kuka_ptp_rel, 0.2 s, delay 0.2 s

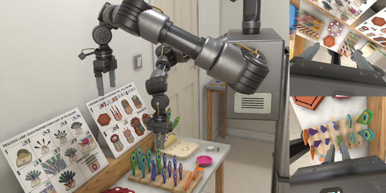R joints 84 17 -115 108 -56 -16 102, 437 -83 910, 4 17 -98, 97 -26 0, 20. L joints 120 7 -111 73 -84 34 152, 584 113 1245, 0 0 -100, 0 -100 0, 110. Torso joints 855. Base. Camera 100 1225 1571, 27 -92 -29, -96 -27 -6

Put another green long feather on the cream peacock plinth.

R: PTP_REL {A1 -1.84, A2 -0.69, A3 -0.77, A4 -2.47, A5 1.49, A6 -0.57, A7 -1.83}
L: PTP_REL {A1 -0.03, A2 0.05, A3 0.07, A4 0.16, A5 0.03, A6 -0.09, A7 0.14}
